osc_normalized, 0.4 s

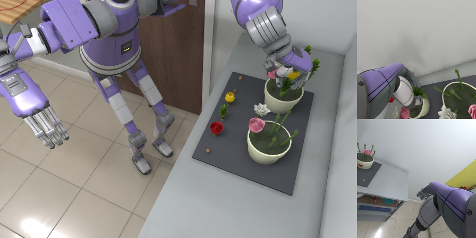R 390 -392 1196, 0 0 -100, 100 0 0, 96, tips 15 -12 123, 21 106 124, 4 106 125, -13 107 122. L 653 169 1115, -10 7 -99, -64 -77 1, 19, tips 15 -30 124, 24 -64 125, 7 -64 125, -10 -43 55. Base. Camera 863 -381 1666, -48 36 -80, 65 76 -5

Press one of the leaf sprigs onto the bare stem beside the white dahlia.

[0.000, 0.000, 0.000, 0.000, 0.000, 0.000, -1.00, 0.000, 0.000, 0.000, 0.000, 0.000, 0.000, 0.000, 0.000, 0.000, 0.000, 0.000, 0.000, 0.191, -0.014, -0.040, 0.000, 0.000, 0.000, 0.91, 0.000, 0.000, 0.000, 0.000, 0.000, 0.000, 0.000, 0.000, 0.000, 0.000, 0.000, 0.000, 0.000, 0.000, 0.000]
